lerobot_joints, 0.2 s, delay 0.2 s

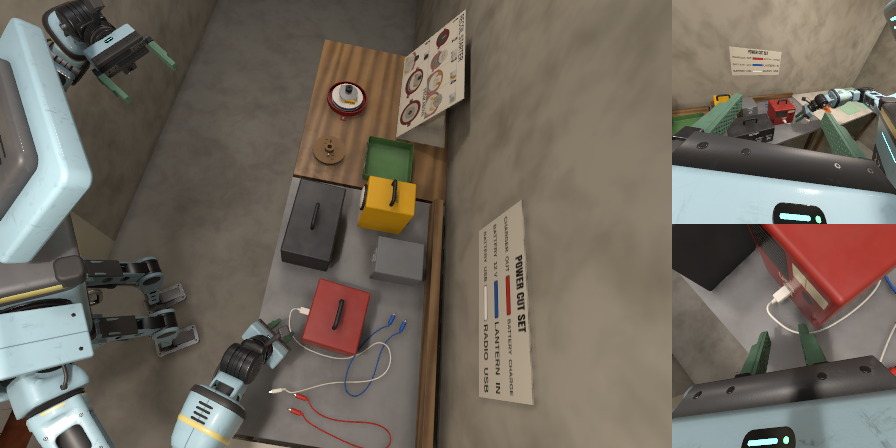R joints 66 82 -61 122 -118 45 24, 474 -364 890, 54 22 -81, 38 -92 0, 40. L joints 70 60 -6 131 -69 52 -8, 404 184 1291, 40 -91 -8, -92 -40 -6, 110. Torso joints 436. Base. Camera 459 -467 1912, 26 30 -92, 90 -43 11
{"right_j1.pos": 66.5, "right_j2.pos": 82.3, "right_j3.pos": -61.0, "right_j4.pos": 121.9, "right_j5.pos": -118.3, "right_j6.pos": 44.9, "right_j7.pos": 24.1, "right_grip.pos": 36, "left_j1.pos": 70.4, "left_j2.pos": 60.4, "left_j3.pos": -5.8, "left_j4.pos": 130.6, "left_j5.pos": -68.6, "left_j6.pos": 51.6, "left_j7.pos": -7.7, "left_grip.pos": 100, "t1.pos": 436.2, "forward.pos": 0.0, "left.pos": 0.0, "turn_left.pos": 0.0}

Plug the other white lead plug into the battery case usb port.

{"right_j1.pos": 66.0, "right_j2.pos": 86.1, "right_j3.pos": -61.1, "right_j4.pos": 116.0, "right_j5.pos": -92.3, "right_j6.pos": 39.8, "right_j7.pos": -14.9, "right_grip.pos": 36, "left_j1.pos": 70.4, "left_j2.pos": 60.5, "left_j3.pos": -5.8, "left_j4.pos": 130.6, "left_j5.pos": -68.6, "left_j6.pos": 51.6, "left_j7.pos": -7.7, "left_grip.pos": 100, "t1.pos": 436.2, "forward.pos": 0.1, "left.pos": 0.0, "turn_left.pos": 0.0}
